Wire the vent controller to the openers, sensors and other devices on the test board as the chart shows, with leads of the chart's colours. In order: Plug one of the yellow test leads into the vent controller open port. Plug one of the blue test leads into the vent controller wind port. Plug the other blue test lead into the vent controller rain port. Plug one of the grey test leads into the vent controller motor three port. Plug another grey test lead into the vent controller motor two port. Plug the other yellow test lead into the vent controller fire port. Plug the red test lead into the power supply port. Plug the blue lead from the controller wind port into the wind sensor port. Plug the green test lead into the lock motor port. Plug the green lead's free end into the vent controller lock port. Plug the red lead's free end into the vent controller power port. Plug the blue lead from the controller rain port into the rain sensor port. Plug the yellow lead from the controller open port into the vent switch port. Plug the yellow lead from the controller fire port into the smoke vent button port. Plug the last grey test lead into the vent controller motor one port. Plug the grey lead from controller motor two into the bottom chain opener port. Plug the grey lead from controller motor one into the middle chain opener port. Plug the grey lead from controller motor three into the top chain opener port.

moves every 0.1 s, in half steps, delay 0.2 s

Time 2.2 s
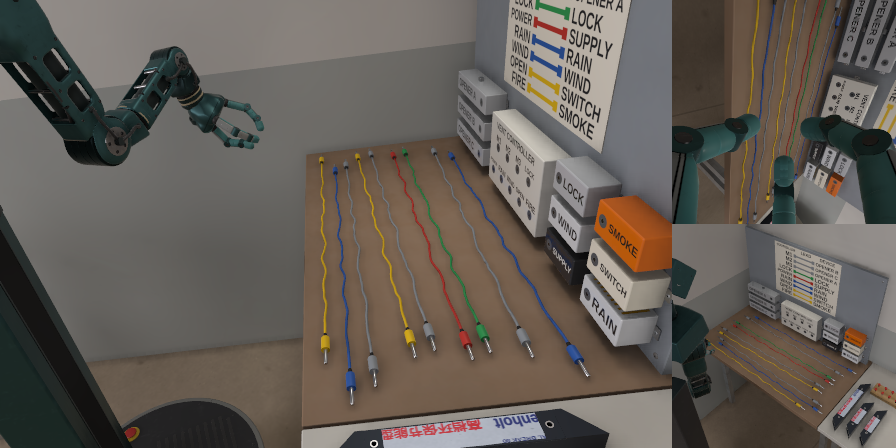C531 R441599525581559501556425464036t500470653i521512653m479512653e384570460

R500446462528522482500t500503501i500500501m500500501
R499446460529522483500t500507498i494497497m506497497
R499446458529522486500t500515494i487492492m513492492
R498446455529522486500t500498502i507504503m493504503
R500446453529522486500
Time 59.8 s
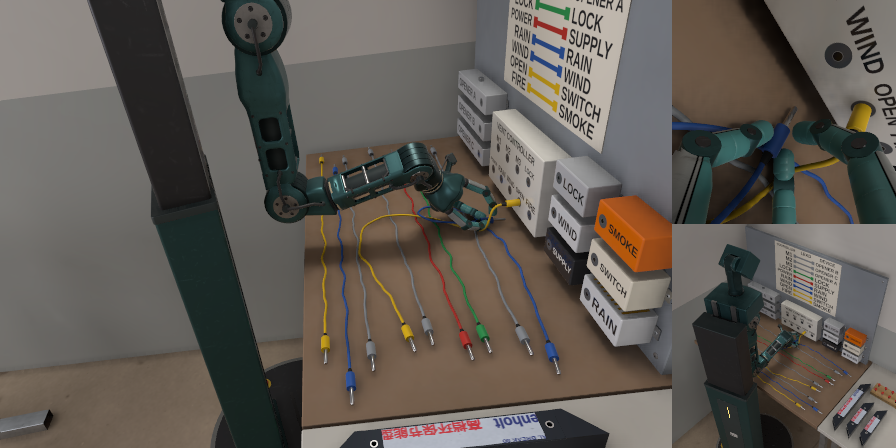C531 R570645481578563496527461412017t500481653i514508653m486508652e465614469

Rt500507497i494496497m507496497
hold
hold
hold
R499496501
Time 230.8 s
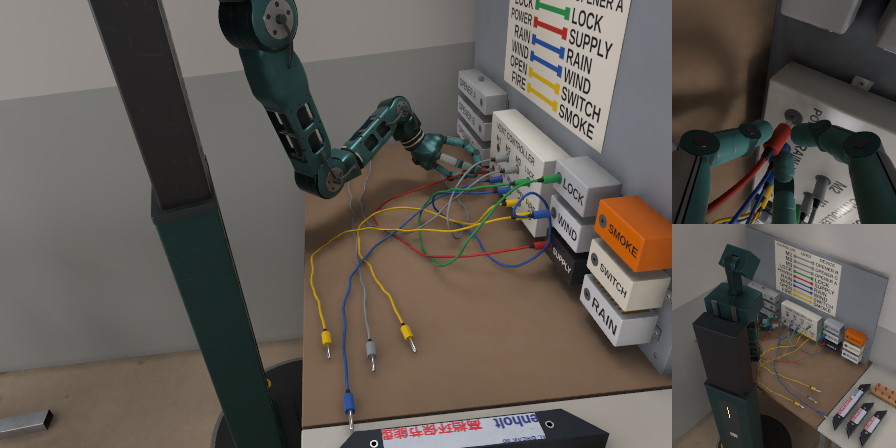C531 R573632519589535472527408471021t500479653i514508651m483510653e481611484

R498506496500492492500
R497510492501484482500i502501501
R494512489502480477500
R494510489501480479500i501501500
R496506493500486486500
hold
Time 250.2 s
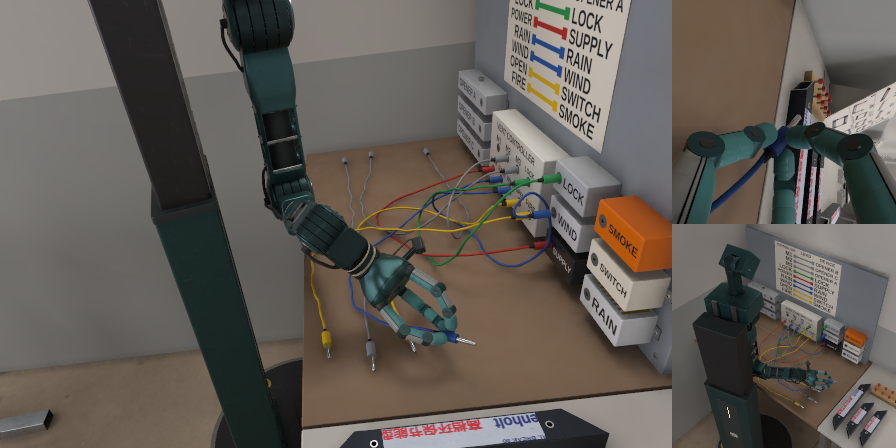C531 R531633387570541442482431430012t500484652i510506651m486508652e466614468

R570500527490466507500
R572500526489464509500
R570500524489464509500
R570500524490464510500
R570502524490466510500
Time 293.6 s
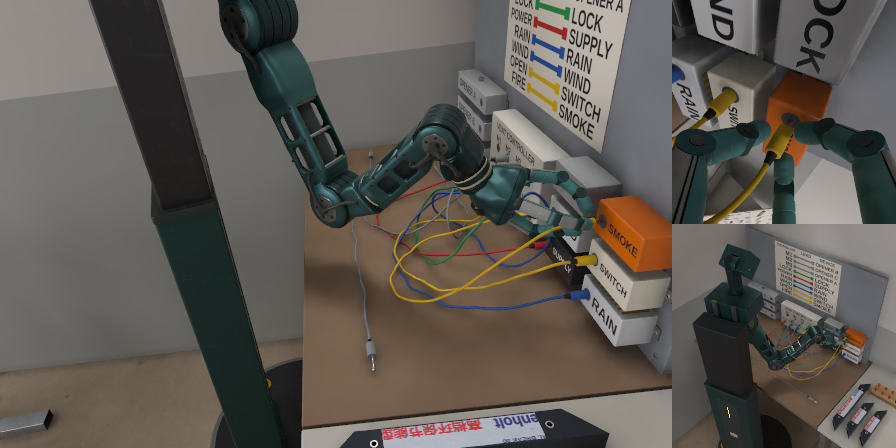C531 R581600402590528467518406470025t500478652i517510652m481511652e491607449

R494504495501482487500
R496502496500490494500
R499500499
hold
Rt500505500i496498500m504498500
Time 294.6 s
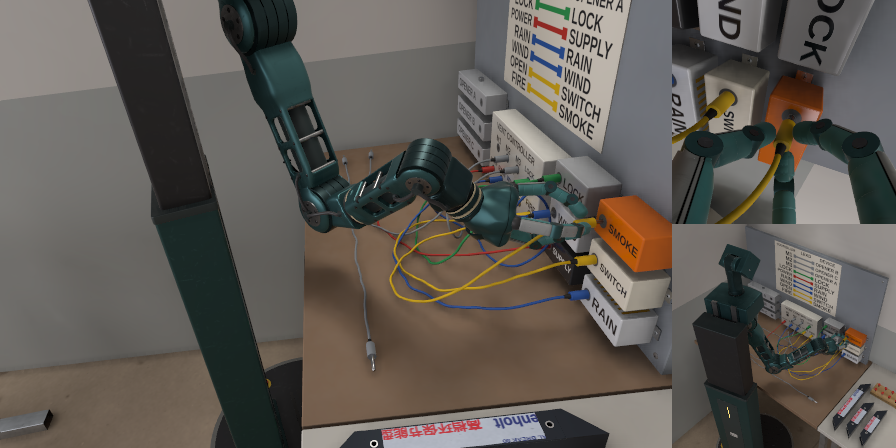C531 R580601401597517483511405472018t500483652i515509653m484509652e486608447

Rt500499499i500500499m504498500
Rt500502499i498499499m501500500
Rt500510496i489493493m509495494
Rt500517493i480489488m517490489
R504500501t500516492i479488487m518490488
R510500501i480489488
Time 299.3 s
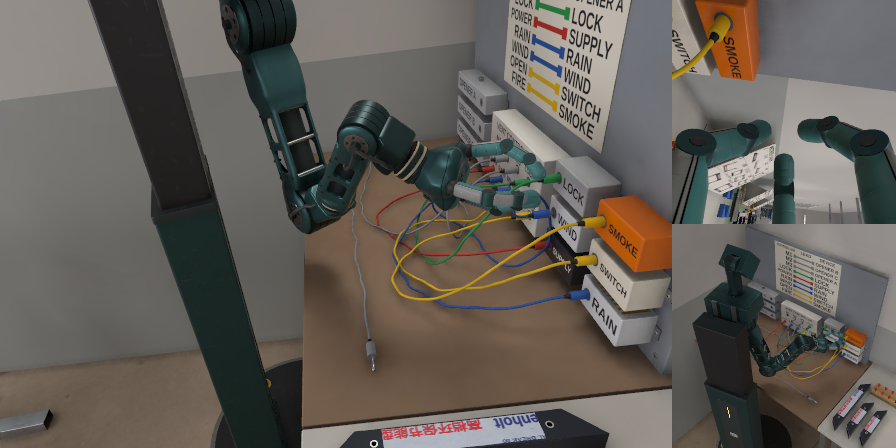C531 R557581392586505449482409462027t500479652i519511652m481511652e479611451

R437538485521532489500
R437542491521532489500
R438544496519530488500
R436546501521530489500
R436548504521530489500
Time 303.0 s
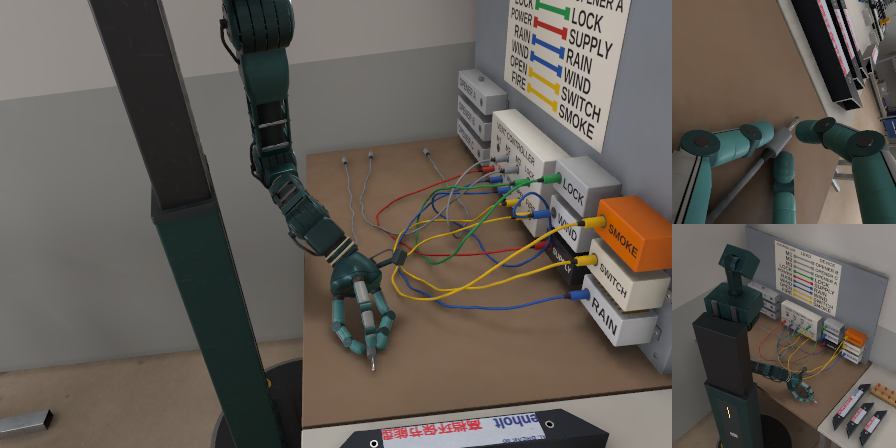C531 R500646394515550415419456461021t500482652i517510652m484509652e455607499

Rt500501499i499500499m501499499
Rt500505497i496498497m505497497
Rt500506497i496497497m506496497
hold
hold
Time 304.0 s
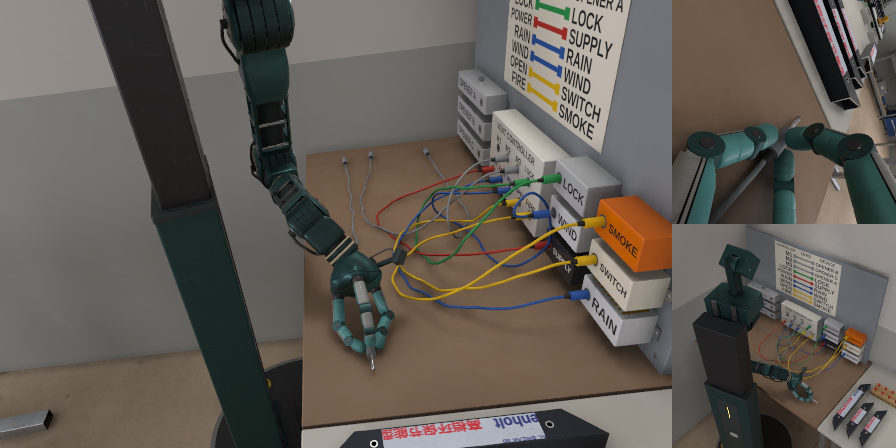C531 R500644394515549414418457462011t500485652i509505649m486508651e455607499

R548442496490488488500i502501501
R562438504490482485500
R573434510490478485500
R577432520491474483500
R577434528494472483500
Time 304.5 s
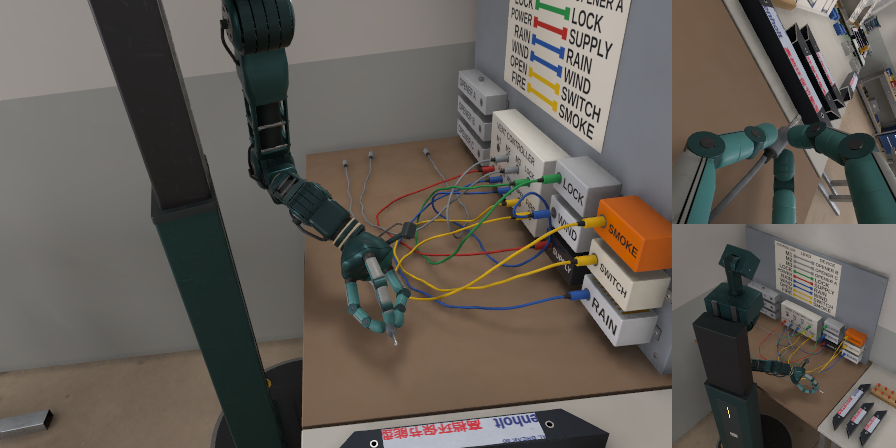C531 R510630392526540412418461458013t500485652i511506651m485508652e454608496

R578440537497472483500
R578444545497470483500
R574450555498468485500t500504499i499500500m504498498
R571454561500468486500m505497498
R567458568501468487500t500505498i498499499
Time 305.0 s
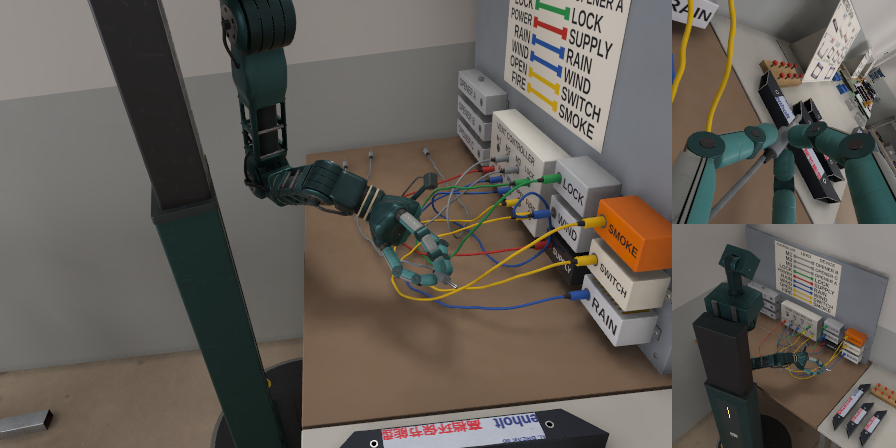C531 R531614401552530420425470441013t500485652i511506651m485508652e452610489

R563464576500468489500t500505498i497498499m507496497
R559466580501466490500
R555470584504466490500t500505498i498499499
R548474589505464491500
R544478593504464493500
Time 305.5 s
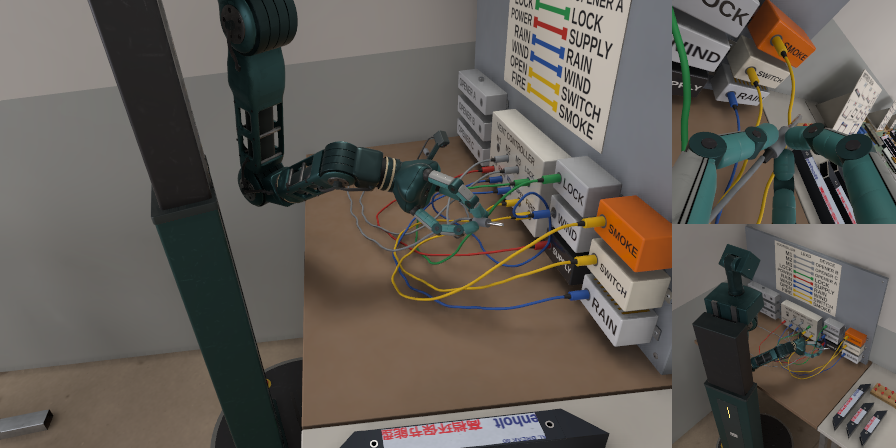C531 R549603420575523438442477422011t500485652i508505650m486508652e450611483

R540480595504464493500
R534482598505464494500
R527486600506464497500
R523490601506464497500
R519494603507464498500
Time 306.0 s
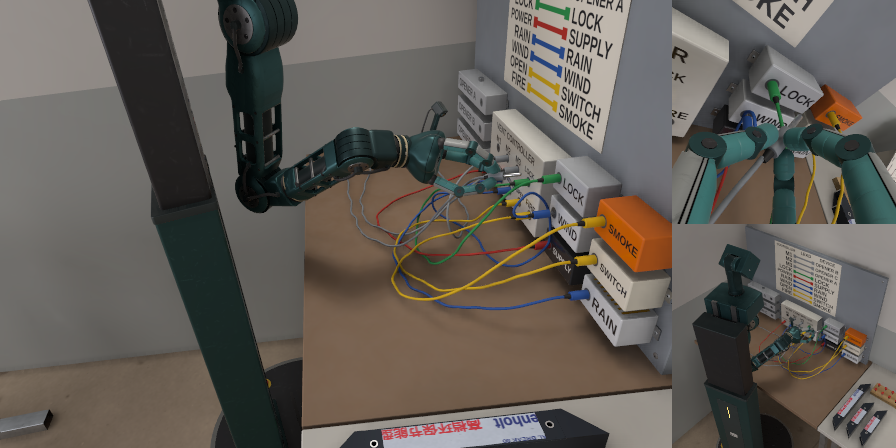C531 R561597445592520465468484407010t500485652i508504649m486508652e450612477

R515496604507464498500
R511500603507464501500
R506504604507464501500
R502508603507464504500
R499514603507464507500
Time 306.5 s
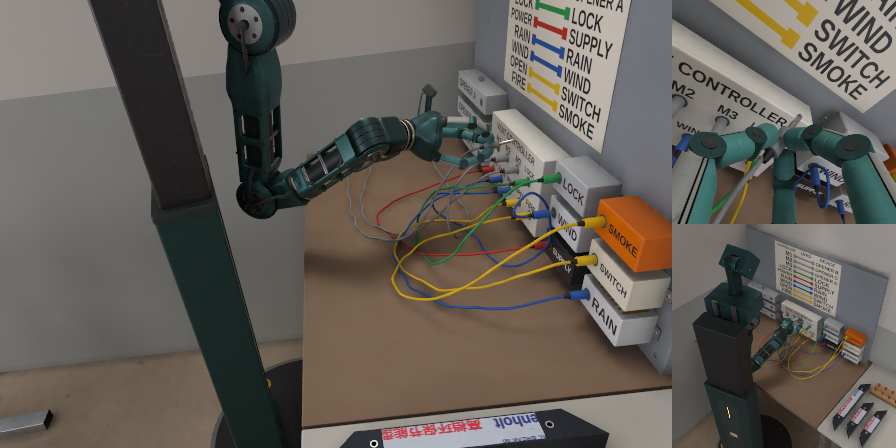C531 R565595473598520496498490401010t500485652i508504649m486508652e451612472

R498522602507466510500
R498528599507466510500
R499538586506470511500
R502546568505476515500
R511552541503486517500
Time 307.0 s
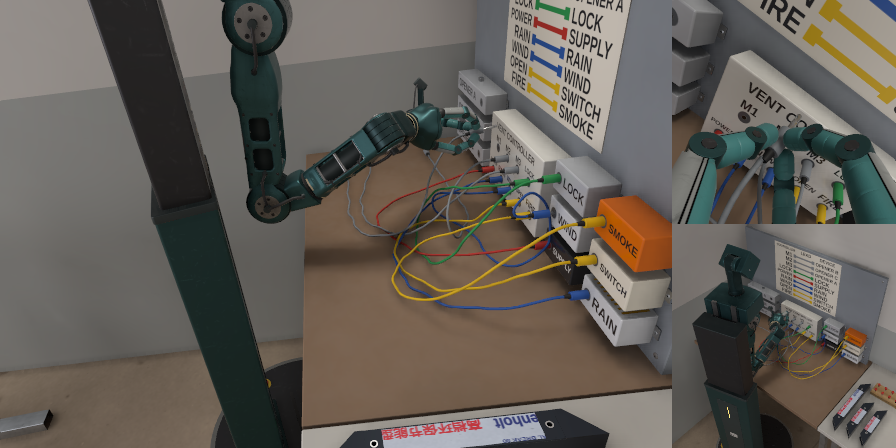C531 R565600501593524527529497404010t500485652i508504649m486508652e456613469

R516554515501494517500
R516546501499498513500t500504499i502501501m504498498
R513534498499500510500t500503499i503502501
R507518498
R503508500
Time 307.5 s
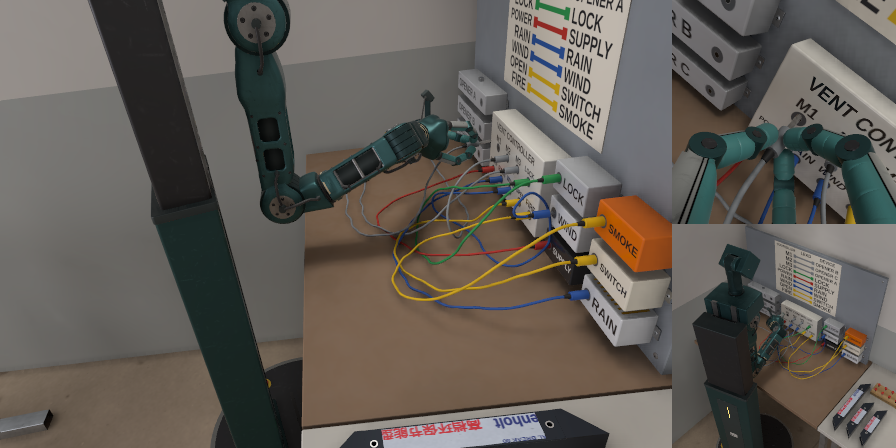C531 R567613511586536538539503408010t500485652i508504649m486508652e462613468

hold
hold
hold
hold
R506498500499500507500
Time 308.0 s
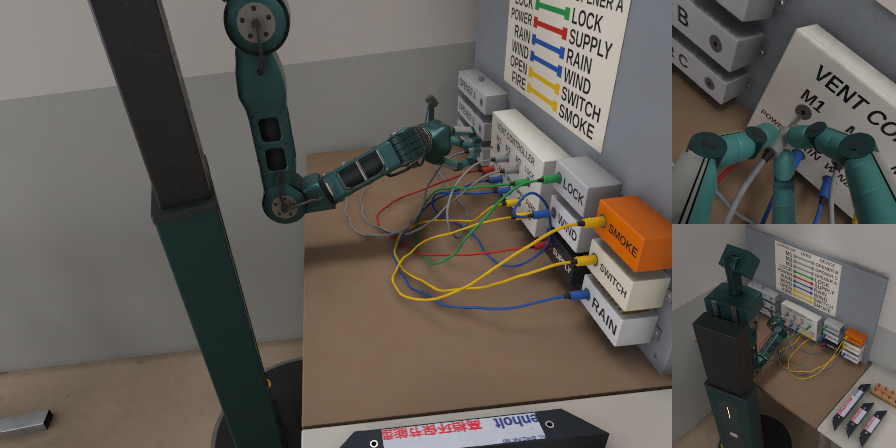C531 R568615511585537537539504408013t500485653i510506650m486508652e463613468

R513498498500498511500
R517498499500498508500
R520500499
R520500502
R518500501
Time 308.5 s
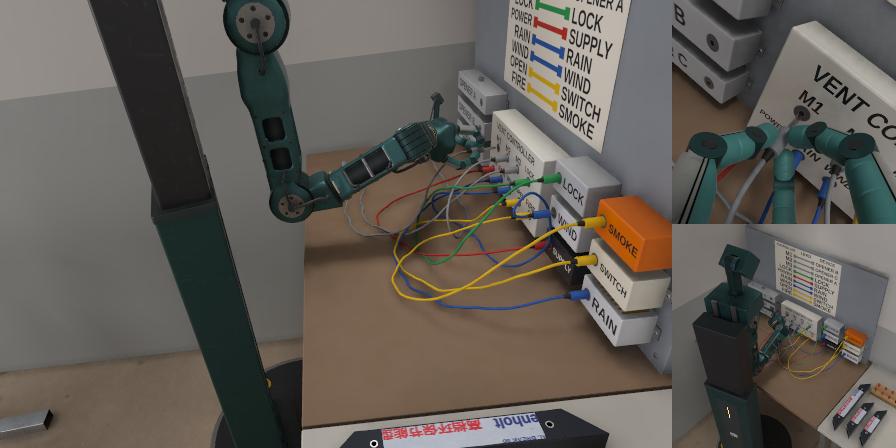C531 R570615510582542538539506408013t500485653i511506650m486508652e467614469

R510500501
hold
hold
hold
Rt500505498i498499500m506497498
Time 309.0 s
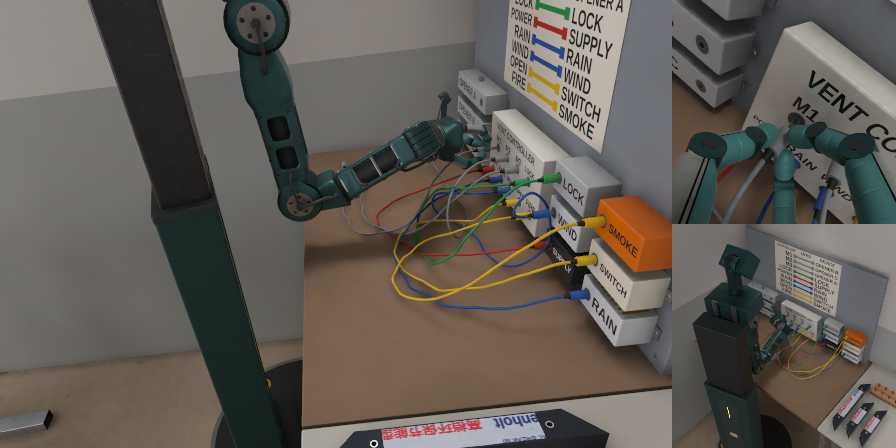C531 R574615511582542538540506408013t500485653i511506650m486508652e471613469

R501502501t500507497i495497498m509495496
R504502501
R510502501t500508496i496498498m510495495
R513500501
R516500501t500509496i497498498m512494494
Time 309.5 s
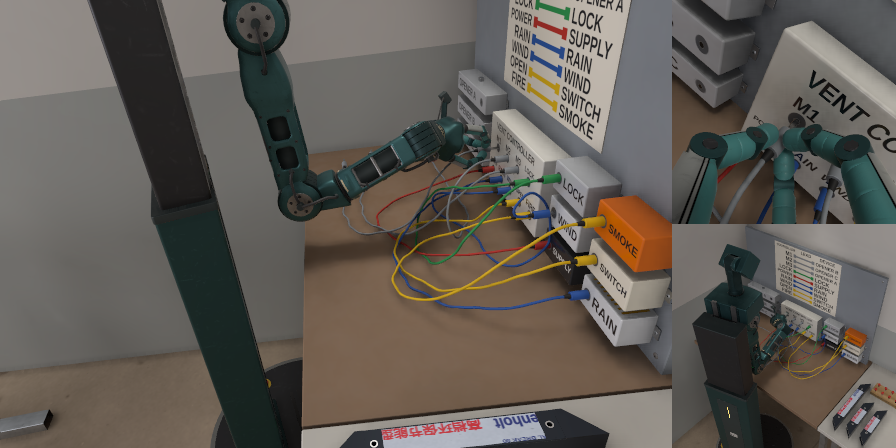C531 R574616511582542538540506408009t500486653i506504649m486508652e471613469

Rt500511495i495497497m514493493
Rt500512494i494497496m516491491
Rt500514493i493496496m517490490
Rt500515492i492495494m519489488
Rt500512494i493496495m515491491
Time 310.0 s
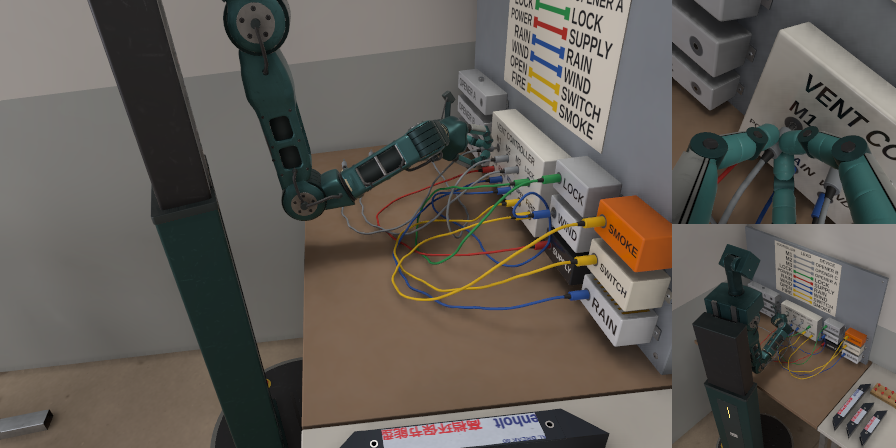C531 R576616511582542538540506408006t500486652i504502647m486508652e473613469

Rt500504498i498499498m505497497
Rt500499500i501501500m499500500
Rt500498500i502501501m499501500
Rt500498500i503502501m499501500
Rt500498500i503502501m498501500
Rt500494500i507504502m495503500
Rt500494500i510505503m495503500
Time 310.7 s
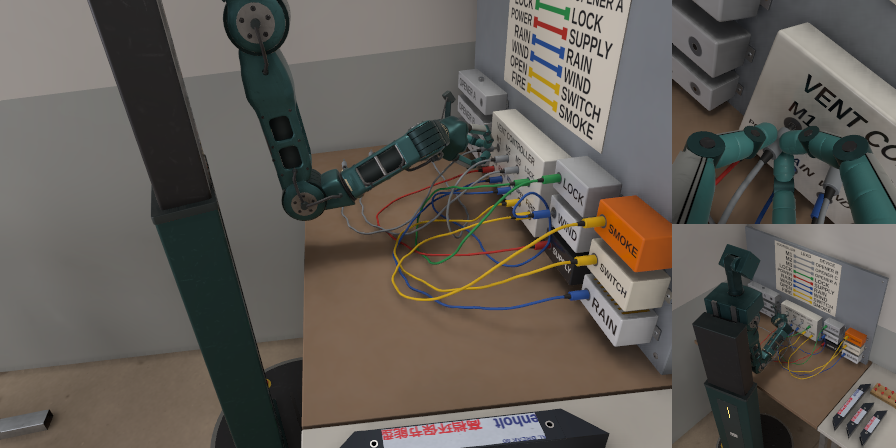C531 R576616511582542538539506408010t500484652i505503647m484509652e473613469

Ri510506503m497502500
Ri508504503m500500501
R500500500499502499500
R497504503500508492500
R493508504501514484500i502501501
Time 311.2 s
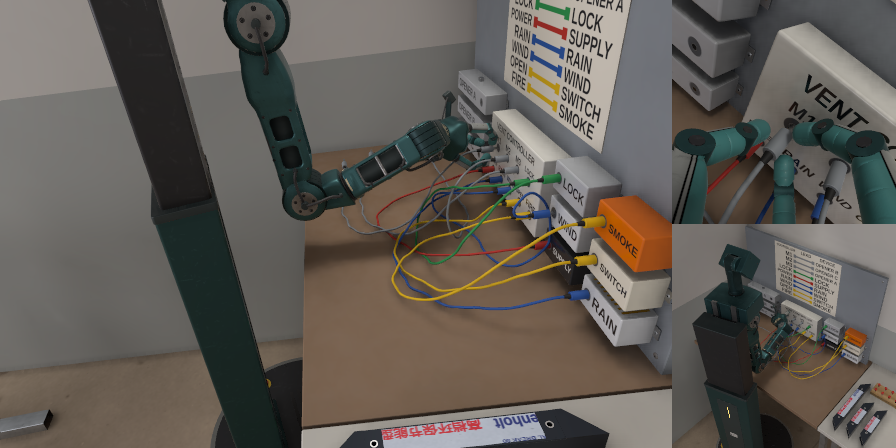C531 R576616511582542538540506408026t500478652i516509651m480512652e473613469

R490510505502516480500
R490508505502516477500
R493508504501516479500
R494508503501516482500
R496506502501510487500
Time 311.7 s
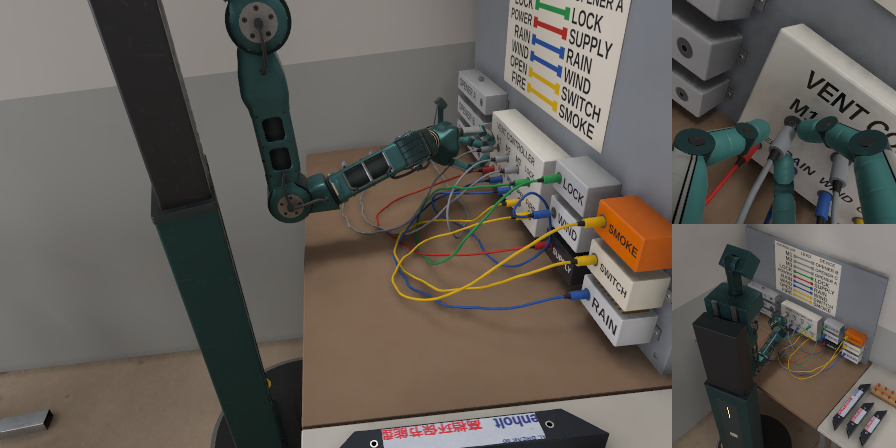C531 R575617512591530529530502405028t500477652i519511652m481511653e464614468

hold
hold
Rt500503500i498499500m503498499
Rt500505500i496498500m505497499
Rm505497500
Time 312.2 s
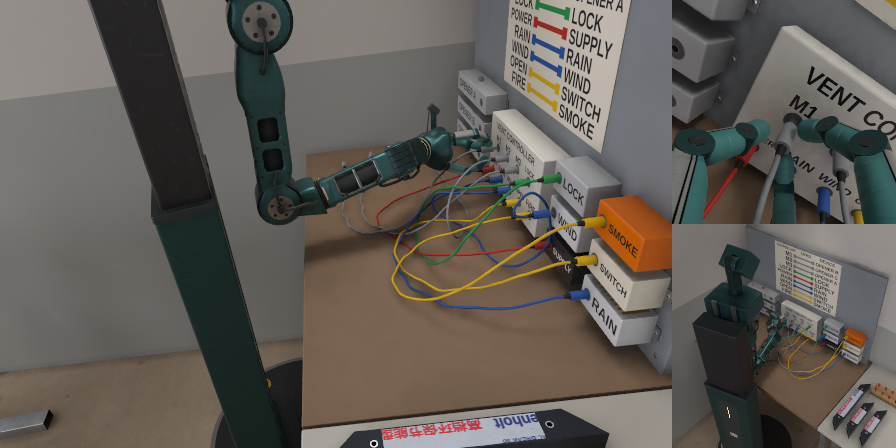C531 R574618512595521522523500403028t500477652i519511652m481511653e460613467

Rt500505500i496498500m504498500
Rt500505500i496498500m504498500
Rt500505500i496498500m505497500
Rt500505500i496497500
Rt500501499i499499499m502499499
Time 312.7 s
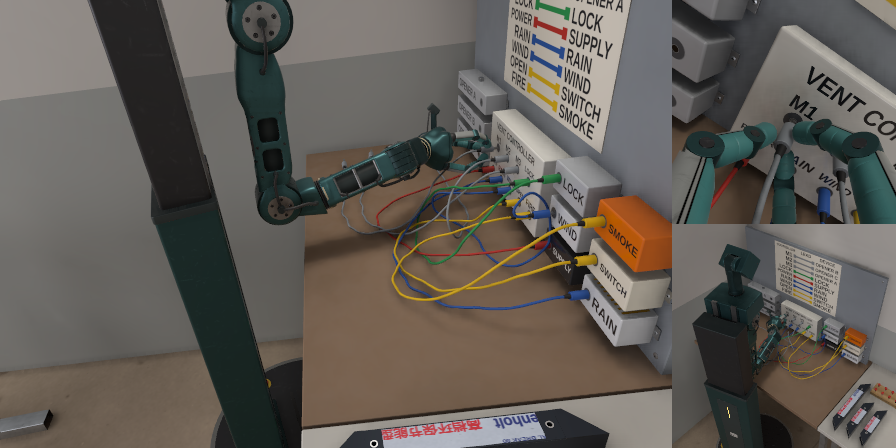C531 R574618512595521522523500403015t500485652i514508653m486508653e460613467

Rt500508496i489494494m511494493
Rt500516490i480488486m521488485
Rt500521487i474485481m526485480
R507500501t500518490i478487485m523487484
R514500502t500513493i483490489m518489488
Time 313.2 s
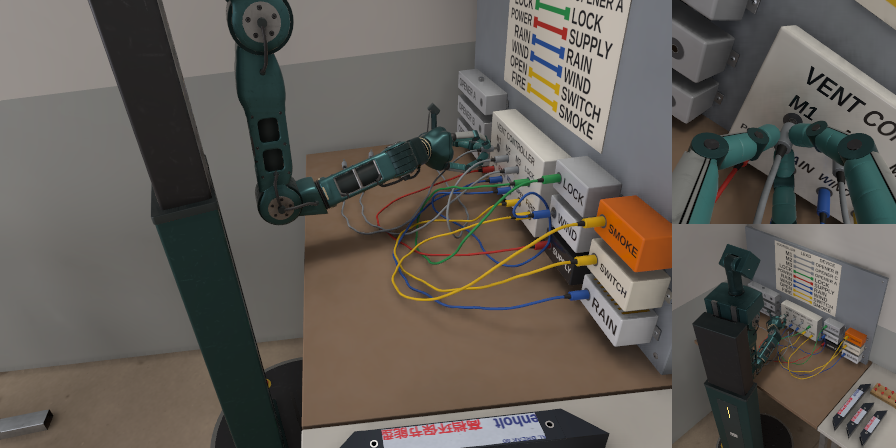C531 R575618512595521522523500403010t500487652i512507652m489507652e460613467

R521500501t500514493i482490489m520489488
R527500500t500516491i480488487m522487485
R533500500t500519490i478487485m524486483
R537500502t500520489i476486484m525485482
hold
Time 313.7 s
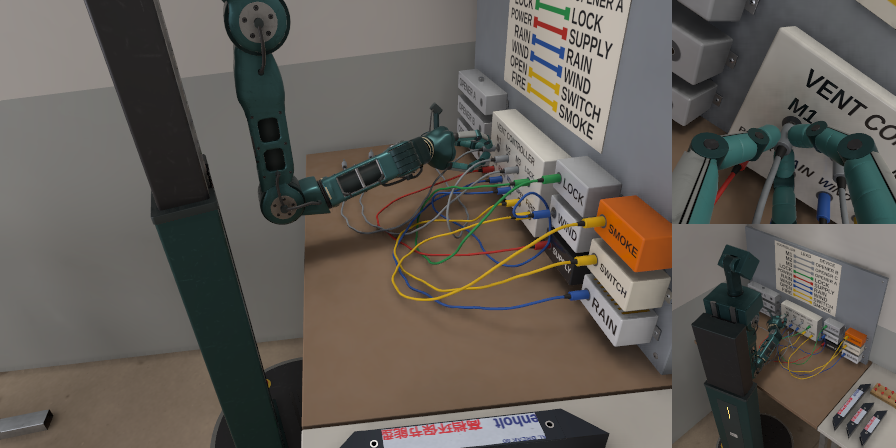C531 R576618512595521522523500403009t500488652i511506651m489507652e462613468

Ri476486483
R510500501
R503500500
R500500500
hold
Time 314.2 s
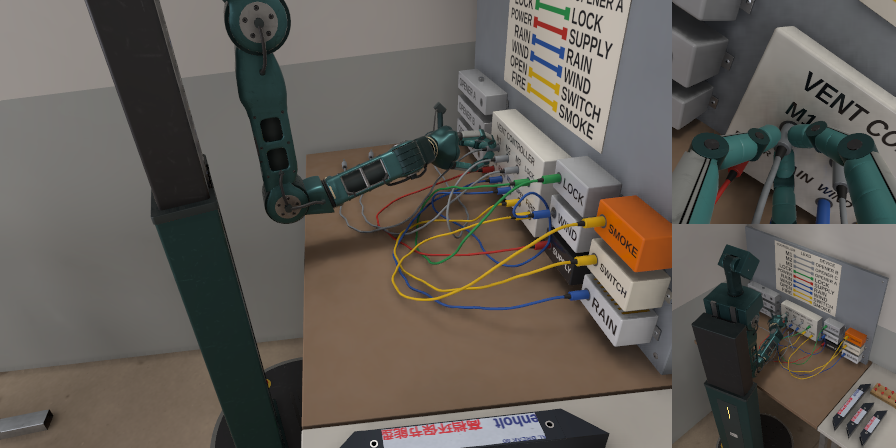C531 R578618512595522522523500403009t500488652i511506651m489507652e464614468

R503500500
hold
Rt500515492i481489488m520489487
Rt500505498i493496497m507496497
Rt500499500i501500500m499500500
Rt500499500
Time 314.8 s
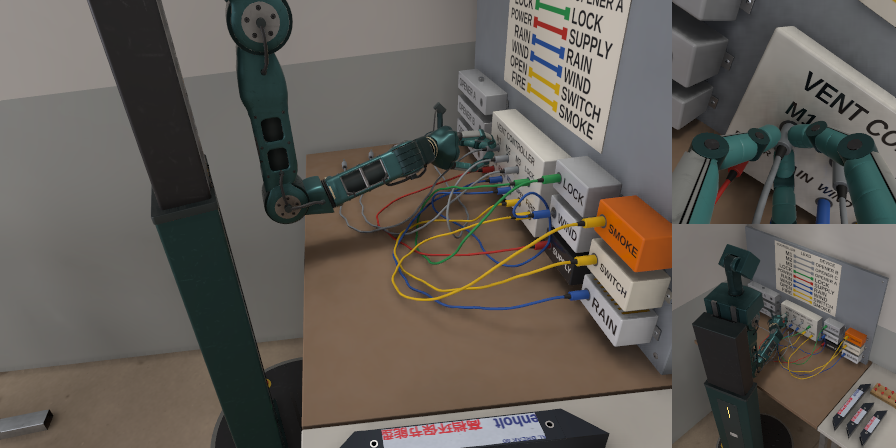C531 R578618512595521522523500403010t500487652i511507651m488507652e463613468

Rt500498499i501501499m499501499
Ri502501500m499501500
Rt500494500i505503500m495503500
Rt500494501i507504501m495503500
Ri504503501
hold
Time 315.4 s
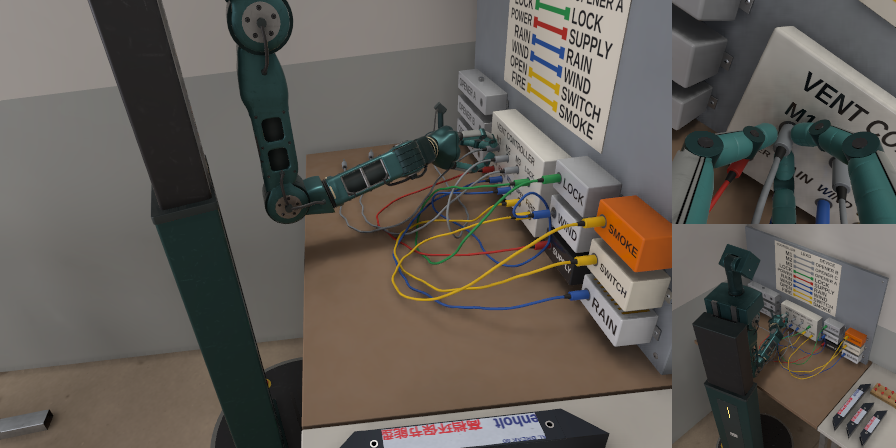C531 R578618512595521522523500403017t500483652i514508651m485508652e463613468

Rt500499500
R496498499
R490494496
R481488488
R473478483
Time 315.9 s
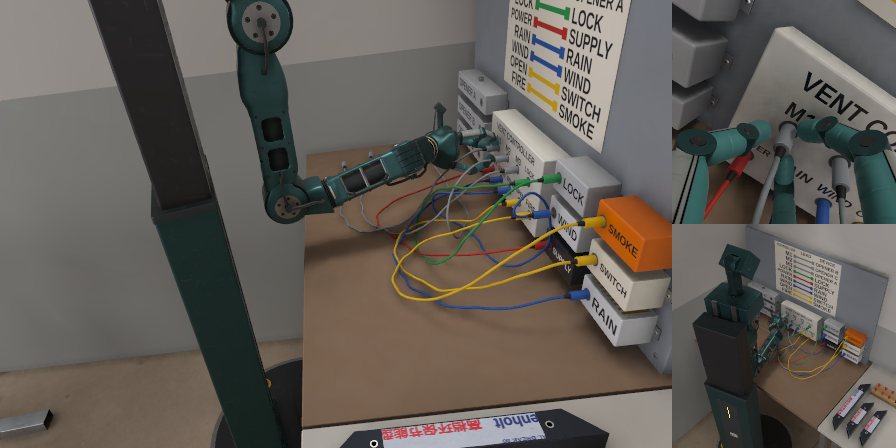C531 R578617512595521522523500403027t500478652i519511652m481511652e463613468

R467460488
R463444501499498499500
R461438515494486497500
R460442525489474498500
R464456532486468495500
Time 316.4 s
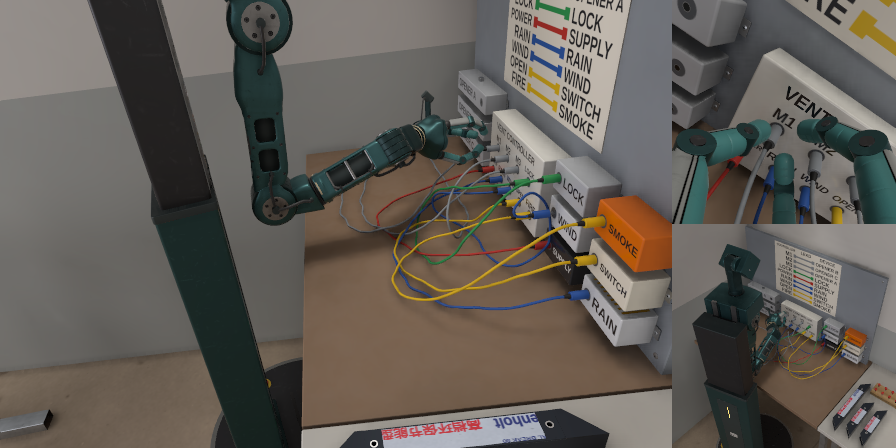C531 R570608510595521524524499403027t500478652i519511652m481511652e457613467

R470470538486466495500
R475486545486464495500
R478496547484464496500
R480506550484464496500
R485510551486464495500
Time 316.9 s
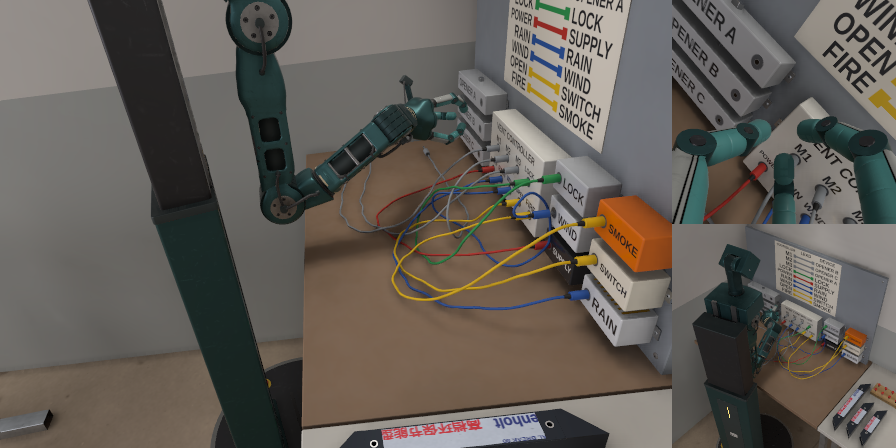C531 R561600521585522547551486415027t500478652i519511652m481511652e462613468

R486516553487464496500
R488520554486464498500
R488526554484464496500
R489530556484464496500
R492534555484466496500
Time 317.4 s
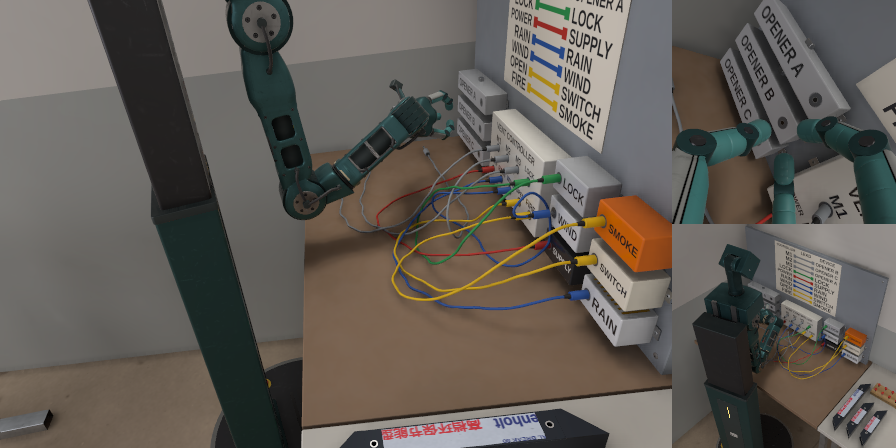C531 R556603535567527569574473438027t500478652i519511652m481511652e472613470

R495534555486466495500
R495538555486464495500
R495542555484464496500
R496544554484464496500
R498544552484466496500
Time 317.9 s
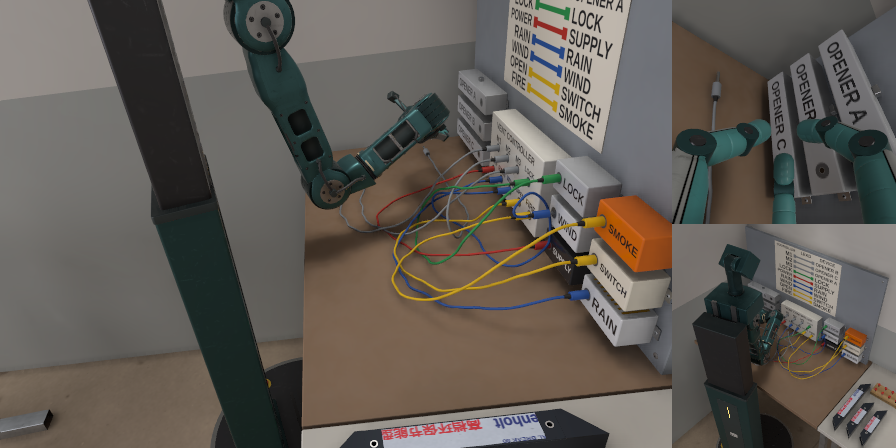C531 R554613550545534583587463468027t500478652i519511652m481511652e484611475

R496548551484466496500
R497550550484466496500
R500552547484466496500
R501552542484468496500
R500548530489478498500
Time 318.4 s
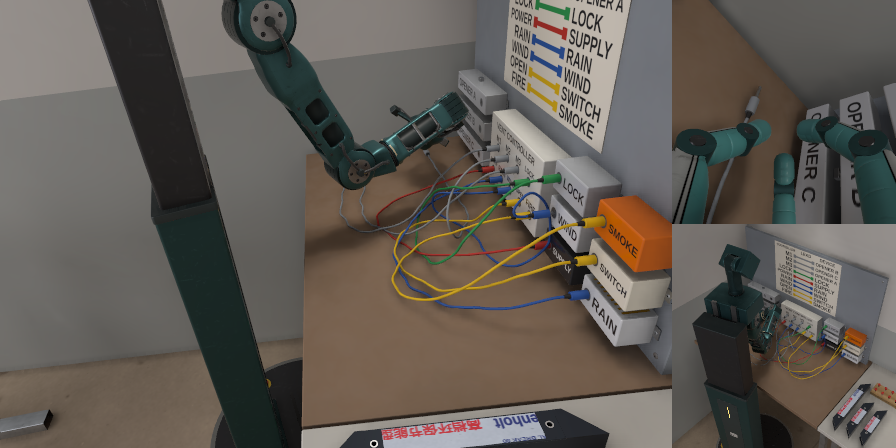C531 R552626564519545587591458502027t500478652i519511652m481511652e498606484

R499542518496488499500
R499526507
hold
hold
R507512528497498500500
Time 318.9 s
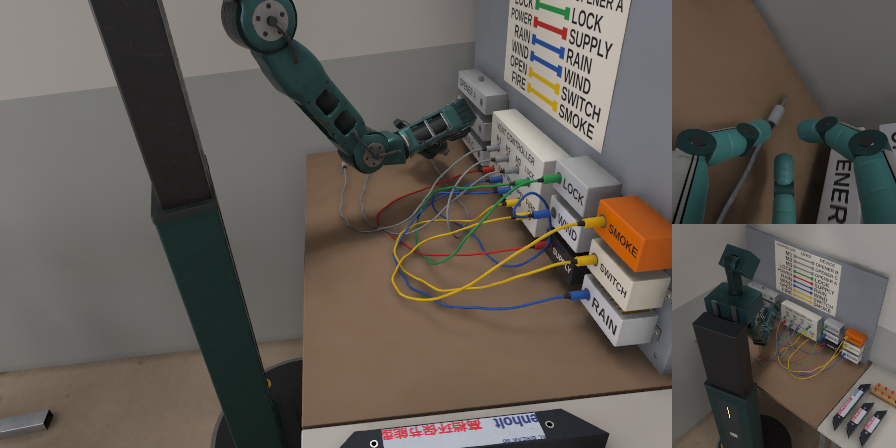C531 R552636570507549587588457517027t500478652i519511652m481511652e505601490

R513526553497496500500t500503499i496498499m504498499
R512530560497496500500t500501500i499500500m500500501
R507530548t500503499i497498499m503498499
R504526531t500499501i501501501m499501501
R501522517
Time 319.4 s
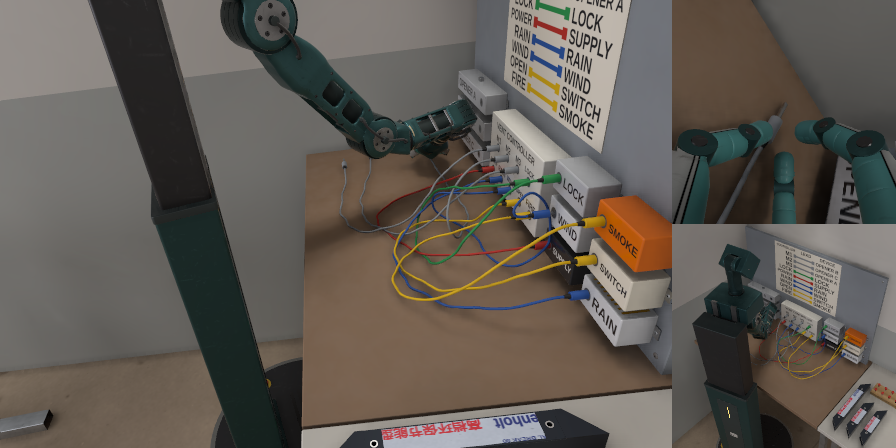C531 R554641579505551586588457520023t500480652i517510652m483510652e510596497

R500516506
R500510503
R500506500
hold
Rt500503500i497498500m503498500
